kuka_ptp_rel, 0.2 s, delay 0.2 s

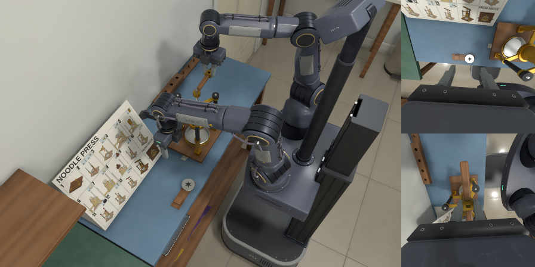R joints -70 35 -48 71 6 93 114, 412 6 1164, 0 -1 -100, -100 -3 0, 23. L joints -21 6 -29 97 -18 76 -4, 397 323 1070, 0 0 -100, 0 -100 0, 60. Torso joints 499. Base. Camera -28 857 2077, 29 -51 -81, -87 -48 -1

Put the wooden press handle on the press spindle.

R: PTP_REL {A1 0.89, A2 2.94, A3 1.06, A4 -3.72, A5 1.29, A6 0.99, A7 1.24}
R: GRIP(0.2)
L: PTP_REL {A1 -0.05, A2 -0.06, A3 0.03, A4 0.05, A5 -0.05, A6 0.01, A7 0.08}
